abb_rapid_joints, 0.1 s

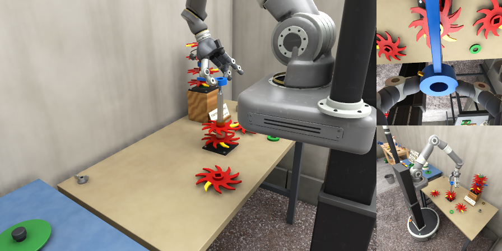R joints 8 35 -26 104 -20 77 44, 417 -256 305, -42 0 -91, -14 -99 6, 49, tips 0 -38 163, 30 95 176, 0 34 162, -30 106 172. Torso joints 881. Base. Camera -100 721 601, 53 -75 -41, -83 -56 -6
MoveAbsJ [8.3,34.7,-25.6,104.4,-20.2,76.8,43.7], vmax, fine, tool0;
g_MoveTo 48.5;
Set_thumb [0.0,-38.2,162.9];
Set_index [30.3,94.6,176.1];
Set_middle [0.0,33.6,161.7];
Set_ring [-30.3,106.0,171.6];
Set_torso [881.2];
Set_base [0.0,0.0,0.0];

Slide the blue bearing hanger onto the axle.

MoveAbsJ [8.5,35.6,-25.4,105.0,-19.0,74.6,44.5], vmax, fine, tool0;
g_MoveTo 33.4;
Set_thumb [0.0,-20.9,155.4];
Set_index [30.3,94.2,176.2];
Set_middle [0.0,12.9,153.9];
Set_ring [-30.3,108.1,170.4];
Set_base [0.1,0.0,0.0];
